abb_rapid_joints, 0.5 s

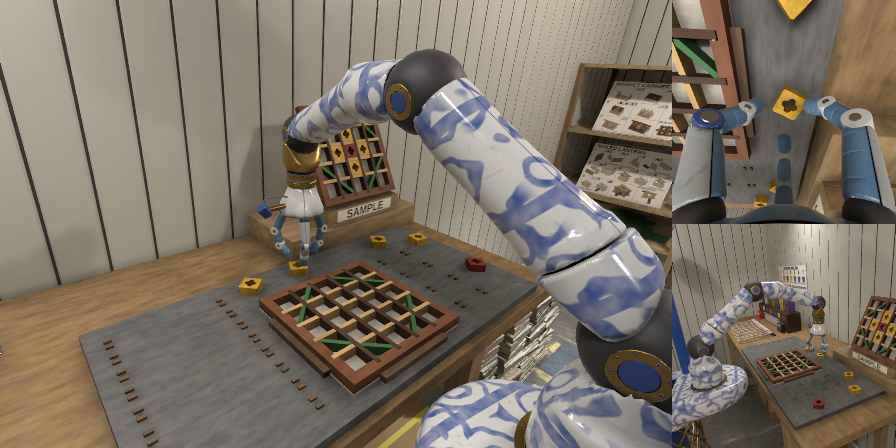R joints -16 48 -15 68 12 67 18, 631 78 69, -2 0 -100, 96 -29 -2, 51, tips 0 -34 147, 29 16 147, -29 17 147. Torso joints 519. Base. Camera -33 403 452, 78 -48 -39, -51 -86 4
MoveAbsJ [-16.1,47.7,-15.3,67.8,12.5,67.0,17.7], vmax, fine, tool0;
g_MoveTo 51.3;
Set_thumb [0.0,-33.5,146.6];
Set_index [29.5,16.5,146.6];
Set_middle [-29.1,17.0,147.0];
Set_torso [518.7];
Set_base [0.0,0.0,0.0];

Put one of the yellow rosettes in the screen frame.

MoveAbsJ [-16.0,49.8,-14.8,66.0,12.7,66.1,17.5], vmax, fine, tool0;
g_MoveTo 52.0;
Set_thumb [0.0,-33.9,146.6];
Set_index [30.3,17.1,146.9];
Set_middle [-29.2,17.2,147.0];
